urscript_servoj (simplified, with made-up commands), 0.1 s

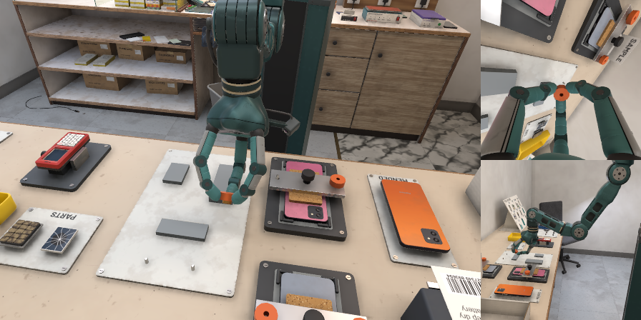R joints -13 22 91 4 -114 5, 571 125 879, 62 16 -77, 77 10 63, 19, tips 0 -17 151, 16 9 151, -17 10 151. Torso joints 700. Base. Camera 891 276 1208, -74 -31 -60, -41 91 3
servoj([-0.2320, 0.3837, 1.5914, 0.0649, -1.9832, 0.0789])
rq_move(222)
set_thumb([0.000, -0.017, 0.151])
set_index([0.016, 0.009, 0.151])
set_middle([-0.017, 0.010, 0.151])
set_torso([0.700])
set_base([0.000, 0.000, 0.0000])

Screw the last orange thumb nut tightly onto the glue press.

servoj([-0.3363, 0.3461, 1.6459, -0.2648, -1.9886, -0.3433])
rq_move(247)
set_thumb([0.000, 0.009, 0.136])
set_index([-0.016, -0.010, 0.128])
set_middle([0.014, -0.008, 0.128])
set_base([0.000, 0.000, -0.0004])
